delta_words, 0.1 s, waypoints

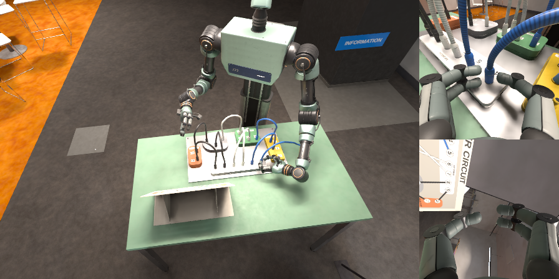R -151 812 691, 0 1 -100, 40 -92 -1, 23, tips 0 -20 129, 12 19 131, -12 20 131. L 258 1126 723, -69 37 62, 67 2 74, 22, tips 0 20 130, 12 -19 130, -12 -19 131. Base. Camera 1188, -3 78 62, 100 4 0

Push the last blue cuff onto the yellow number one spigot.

R right 0 tipaway 0 open 1t500500500i500500500m500500500 L right 9 up 4 near 9t500500500i500500500m500500500 B500500500
